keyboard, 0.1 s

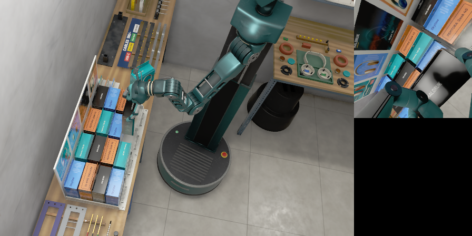R -33 1242 805, -52 85 6, 84 53 -14, 107, tips 0 27 100, 68 40 152, -68 39 153. Base. Camera 1594, 13 85 51, 99 -15 0

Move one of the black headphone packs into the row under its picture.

> d1 f14 s1 i1 x15
